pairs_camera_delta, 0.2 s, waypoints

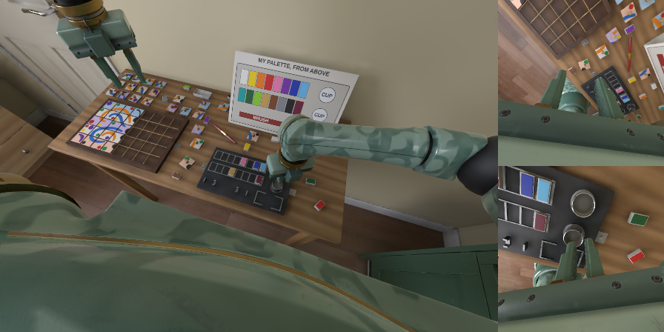R 104 37 550, 1 46 89, 98 -19 9, 13. L -284 -205 432, 0 48 88, 93 -33 18, 44. Base. Camera 583, 0 -47 -88

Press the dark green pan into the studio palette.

R: position x=+0 y=-2 z=-3 rotation rx=-0.2 ry=+0.1 rz=-0.1 | L: position x=+0 y=+0 z=+0
